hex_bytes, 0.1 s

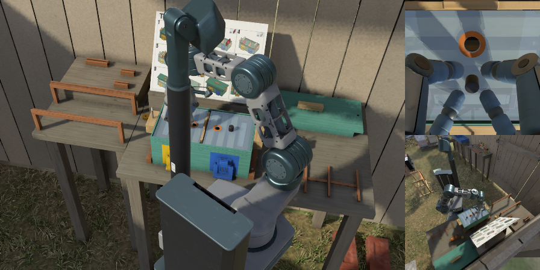R -56 1071 1155, 0 100 0, -83 0 -56, 35, tips 0 -27 157, 27 0 156, 0 27 157, -28 0 157. Base. Camera 1223, 1 70 71, 100 -2 0

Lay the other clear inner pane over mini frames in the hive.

81A7CC781801801834BC6800800800800800800800800800800800800800800800
